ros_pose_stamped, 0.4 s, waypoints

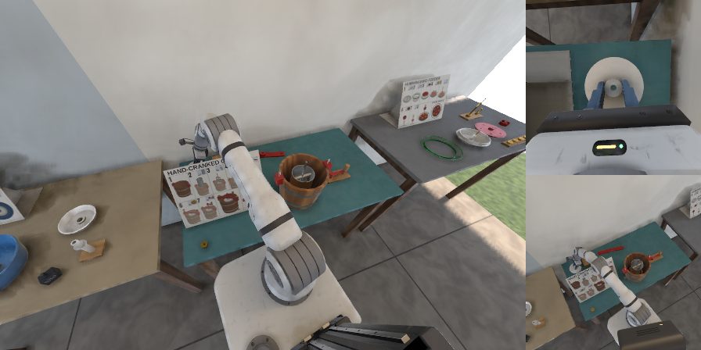R 760 169 837, 3 42 -91, 100 -7 -1, 31. Base. Camera -6 117 1564, 57 -27 -77, -43 -90 0
pose: {position: {x: 0.7603, y: 0.1686, z: 0.8365}, orientation: {x: -0.715, y: -0.665, z: -0.156, w: 0.149}}
gripper: {position: 0.0310}
base: {forward: 0.0000, left: 0.0000, turn_left: 0.000}

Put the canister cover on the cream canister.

pose: {position: {x: 0.7312, y: 0.1302, z: 0.9744}, orientation: {x: -0.797, y: -0.565, z: -0.171, w: 0.127}}
gripper: {position: 0.0001}
